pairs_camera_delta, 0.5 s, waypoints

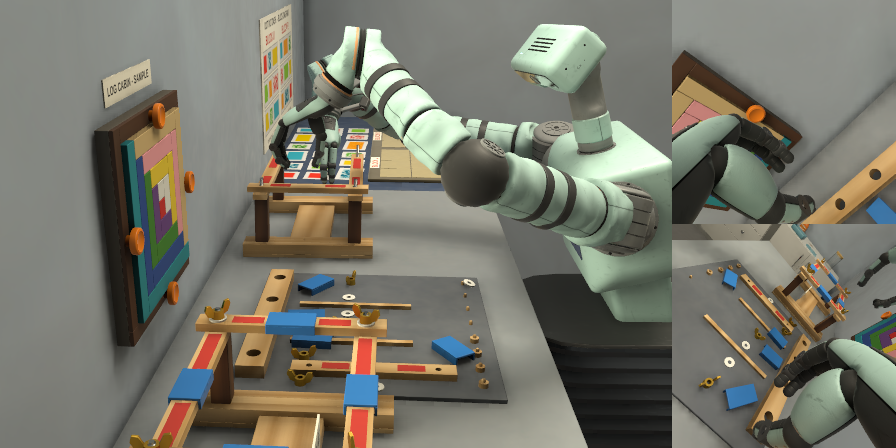R -12 -97 1519, 0 94 33, -7 33 -94, 35, tips 12 15 104, 17 63 105, 3 63 105. L -58 -104 1266, 1 94 34, 100 1 -5, 35, tips 13 -16 104, 17 -63 105, 4 -63 105. Base. Camera 625, 0 -94 -33

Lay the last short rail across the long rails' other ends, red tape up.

R: position x=+49 y=+21 z=-102 rotation rx=+0.0 ry=+0.4 rz=-0.1 grip=+1 thumb thumb_x=+0 thumb_y=-1 thumb_z=+0 index index_x=+0 index_y=+0 index_z=+0 middle middle_x=+0 middle_y=+0 middle_z=+0 | L: position x=+0 y=-1 z=+1 rotation rx=-0.1 ry=+0.0 rz=+0.1 thumb thumb_x=+0 thumb_y=+0 thumb_z=+0 index index_x=+0 index_y=+0 index_z=+0 | base forward=+0 left=+2 turn_left=+0.0
